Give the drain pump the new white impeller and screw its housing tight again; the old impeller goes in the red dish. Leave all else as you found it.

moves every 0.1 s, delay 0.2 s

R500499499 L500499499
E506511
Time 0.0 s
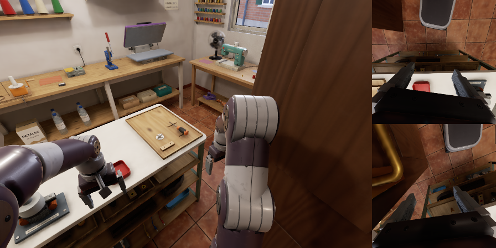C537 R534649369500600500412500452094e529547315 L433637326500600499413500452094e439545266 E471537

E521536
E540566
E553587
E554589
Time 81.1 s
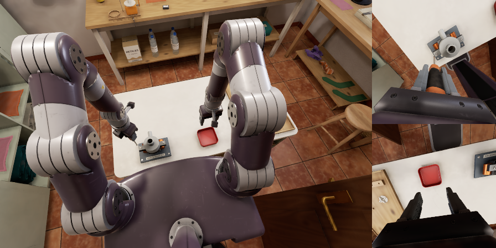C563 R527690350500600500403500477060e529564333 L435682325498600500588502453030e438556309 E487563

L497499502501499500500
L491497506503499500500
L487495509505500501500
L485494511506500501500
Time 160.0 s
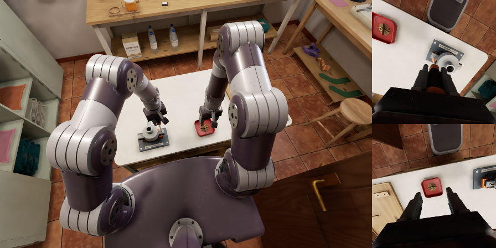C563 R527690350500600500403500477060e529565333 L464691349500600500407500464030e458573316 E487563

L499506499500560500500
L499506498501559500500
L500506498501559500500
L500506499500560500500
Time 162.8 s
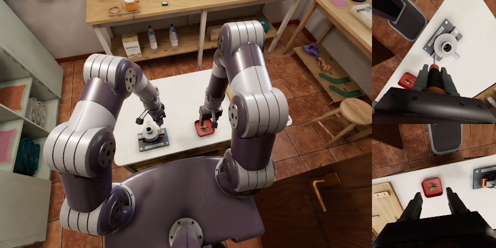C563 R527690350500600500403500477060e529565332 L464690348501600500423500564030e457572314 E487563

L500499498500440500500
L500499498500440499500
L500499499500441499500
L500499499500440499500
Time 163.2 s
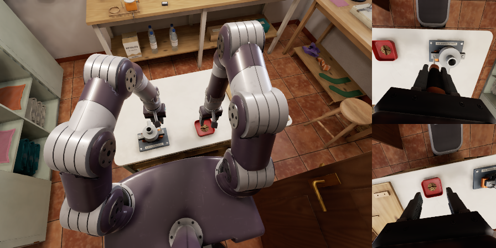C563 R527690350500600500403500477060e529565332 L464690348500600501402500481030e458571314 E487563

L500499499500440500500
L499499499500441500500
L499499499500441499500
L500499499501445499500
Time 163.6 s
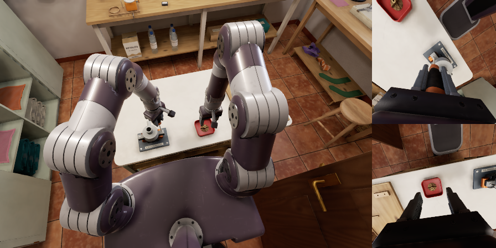C563 R527690350500600500403500477060e529565332 L464690348500600500453500412030e458572314 E487563

L500499499501466500500
L500499499500488500500
hold
L499499499500500500500
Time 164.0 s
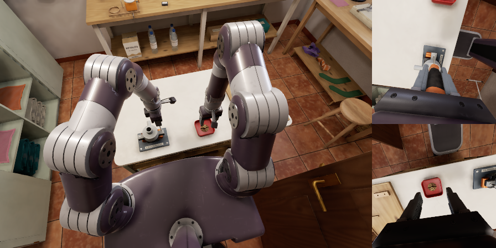C563 R527690350500600500403500477060e529565332 L464690349500600501524501403030e458572314 E487563

hold
hold
L499502499
L499506499500504500500
L499507499500524500500
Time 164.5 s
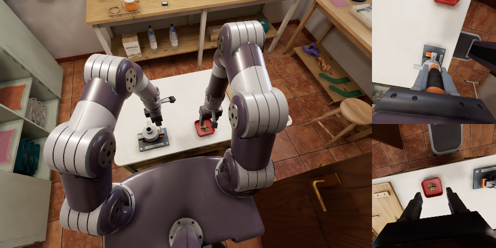C563 R527690350500600500403500477060e529565332 L464690349500600501526501403030e458572314 E487563

L499506498500546501500
L499506498500558501500
L499506498500559500500
L498506498500560500500
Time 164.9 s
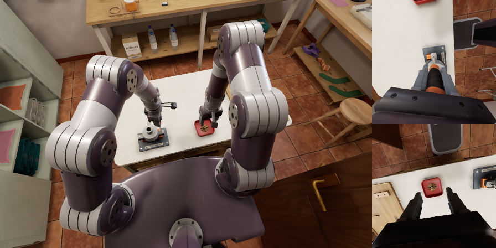C563 R527690350500600500403500477060e529565333 L464692349500600501481500402030e457573316 E487563

L499506498500559501500
L499506498500560501500
L499506498500561501500
L499506498501560501500
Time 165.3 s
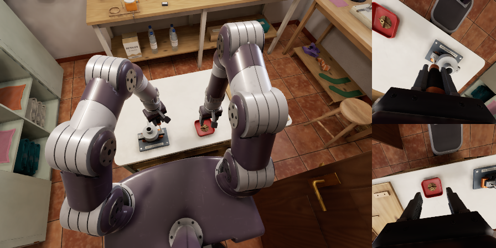C563 R527691350500600500403500477060e529565333 L464692349500600501412501453030e457573316 E487563

L499506498501559501500
L498506499500559501500
L498506499500559501500
L499506499500560501500
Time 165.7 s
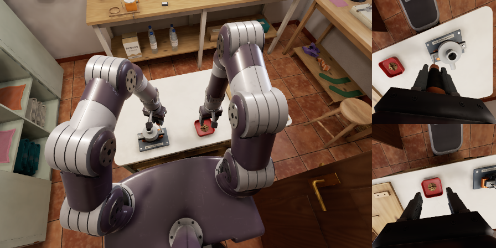C563 R527690350500600500403500477060e529565333 L463692349501600501408500539030e457573316 E487563

L499506498501560501500
L499506498501560501500
L499506498501560501500
L499506499501560501500
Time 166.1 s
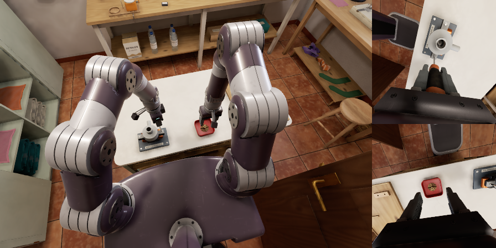C563 R527690350500600500403500477060e529565333 L463692349501600500472501596030e457573316 E487563

L499506499500560501500
L499506499500560501500
L499506498501560501500
L499506498501560500500
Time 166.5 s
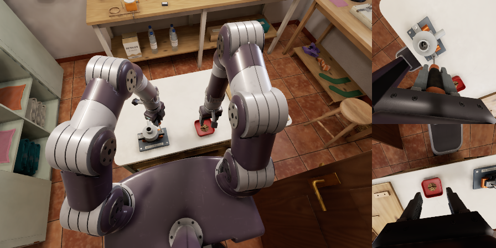C563 R527690350500600500403500477060e529565333 L463692349500600499557501582030e457574316 E487563

L499505498501555500500
L499500498500535501500
L499495498500510501500
L499493499500479500500
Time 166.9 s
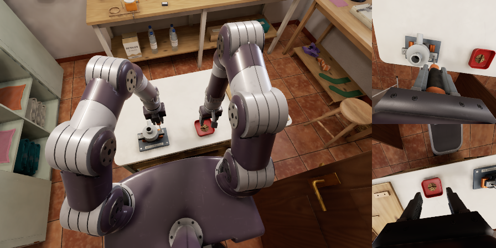C563 R527690350500600500403500477060e529565333 L463692349500600500599500514030e457573316 E487563

L499495498500456500500
L500498498500447500500
L500499498500446500500
L500499499500445500500
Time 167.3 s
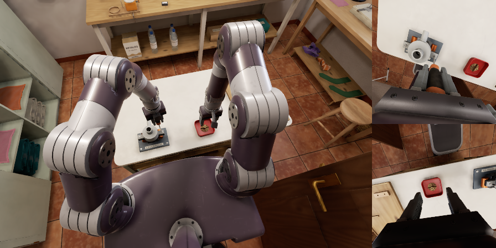C563 R527690350500600500403500477060e529565332 L463690349500600500586500551030e457572314 E487563

L499499499500445499500
L499499499500444499500
L500499498500445500500
L500499498500445500500
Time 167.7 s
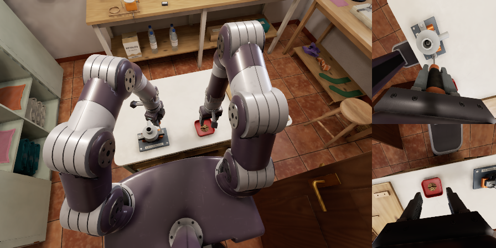C563 R527690350500600500403500477060e529565332 L463690348501600500511500599030e457572314 E487563

L500499499500445499500
L500499499500444499500
L500499499500445500500
L500499499500446500500
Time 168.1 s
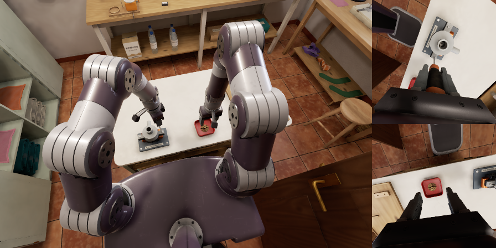C563 R527690350500600500403500477060e529565332 L463690348501600500442500582030e457572314 E487563

L500500499500445499500
L500500498500444499500
L500499498500448499500
L500499499500468500500
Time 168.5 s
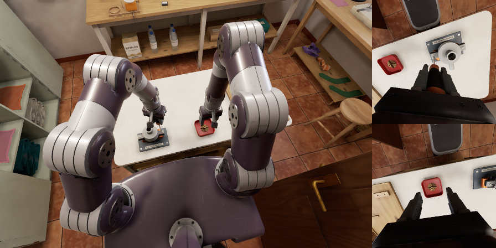C563 R527690350500600500403500477060e529565332 L463690349500600500401500513030e457572314 E487563

L499499499500488500500
hold
hold
L500502499
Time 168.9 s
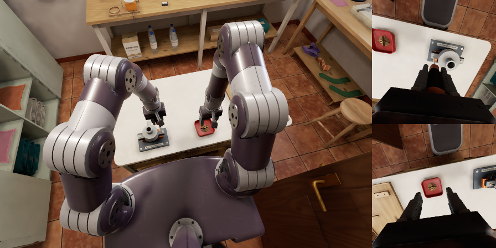C563 R527690350500600500403500477060e529565332 L463690348500600500403500474030e457572314 E487563

L501505499500503500500
L501506499501524500500
L500506499501546500500
L499505499500557500500
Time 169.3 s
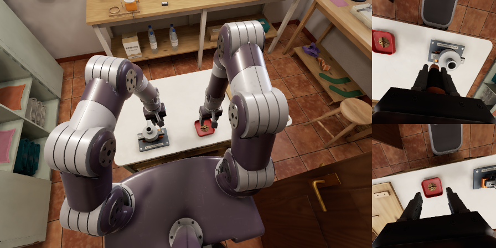C563 R527690350500600500403500477060e529565332 L464692349500600500402500480030e457573315 E487563

L499505499500560500500
L499505499500560501500
L500505499501559501500
L500505498501560500500
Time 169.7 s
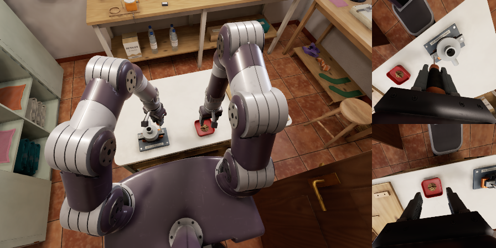C563 R527690350500600500403500477060e529565333 L463692349501600500427501568030e457574316 E487563

L499505498501561500500
L499505499501561500500
L500505499500558500500
L500505499500539501500
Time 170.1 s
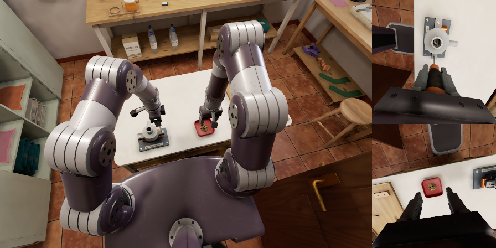C563 R527690350500600500403500477060e529565333 L463692349501600500492500600030e457574316 E487563

hold
L500505498501506500500
hold
hold
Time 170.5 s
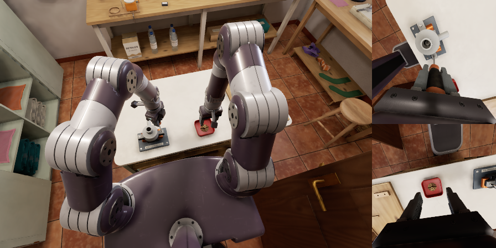C563 R527690350500600500403500477060e529565333 L463692349500600499533501594030e457574316 E487563

L499505498500497499500
L499504498500491500500
L500497498500492500500
L500490498500495500500
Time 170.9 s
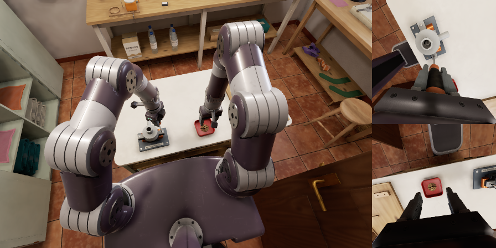C563 R527690350500600500403500477060e529565333 L463692349501600499530500595030e457574316 E487563

L500484498500491500500
R499499498500501500480 L500482496500482500500
R495498498499506502500 L500475495500469499500
R490497498498512505500 L501469494500457499500
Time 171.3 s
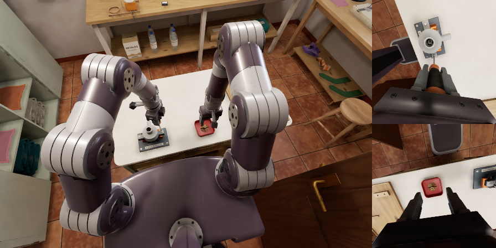C563 R527690350500600500403500477060e529565332 L463687348500600500516500599030e457571313 E487563

R482495498496522510500 L502468494499451497500
R475493498494530513500 L504472494499451493500
R471491498491535514500 L507481495499453487500
R470491498488536515500 L509492496498457482500
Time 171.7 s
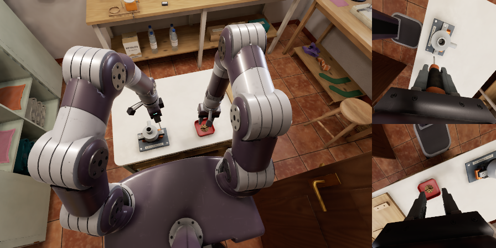C563 R521689349489599497401489502040e530565331 L464675347504600501454501589030e456561308 E487563

R470491499486536515500 L510501497497462479500
R471491499484535514500 L511507499496466477500
R471490499482534513500 L512510499494468476500
R471490498479533513500 L513512499493470475500
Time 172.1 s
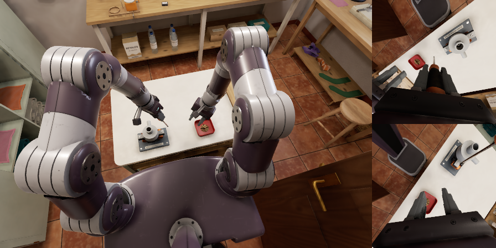C563 R509686349465593491420475554040e531566330 L469673345528596506414522545030e451558304 E487563

R472490498478531512500 L514514499491472475500
R473490498477529511500 L514514499489474475500
R479492498481522509500 L511512499491480480500
R486494498487514506500 L507508499494487487500
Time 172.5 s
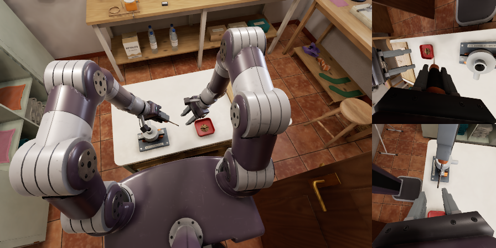C563 R496682349444582486458487590040e531568333 L475679345556582513417556501030e444567306 E487563

R494497498494507503500 L503504498497494493500
hold
hold
hold
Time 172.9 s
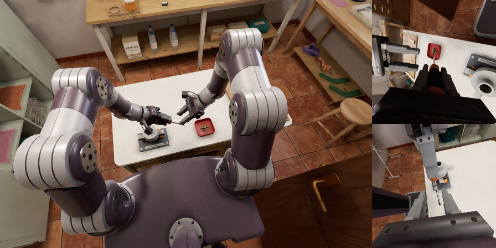C563 R491680349436575485476500597040e531571335 L477682345567573517429569483030e441575309 E487563

R494507499
R488515499500499500500
R483521498
R481524497500499499500 L500499499
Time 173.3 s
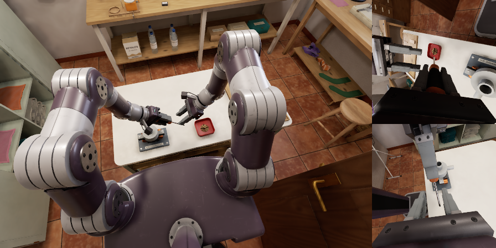C563 R490682349435575484476500597040e530572336 L477682345566573517429569483030e440575309 E487563

R485519497
R490511497
hold
R499501498
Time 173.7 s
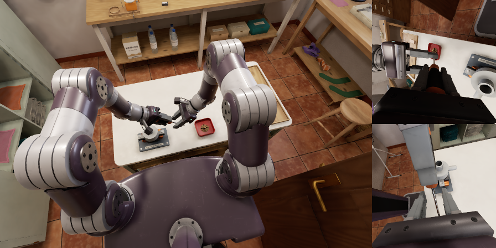C563 R483691348436575483475500597040e524581338 L478682345567573517429569483030e441575309 E487563

hold
R500499499500500500460
hold
hold
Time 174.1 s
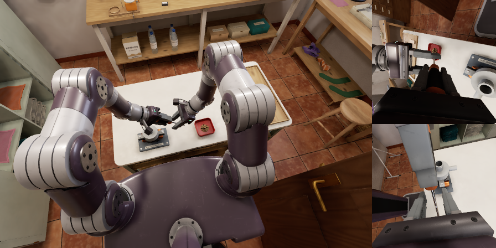C563 R482692348436575483475500597040e523582339 L477682345567573517429569483030e441575309 E487563

hold
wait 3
L500499499500500500530
hold
hold
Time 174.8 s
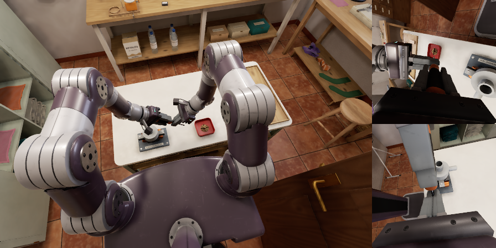C563 R482692348436575483475500597005e523581338 L478682345567573517429569483030e441575309 E487563

hold
L499498498
L493492497
L485483495
L474472492500500501500
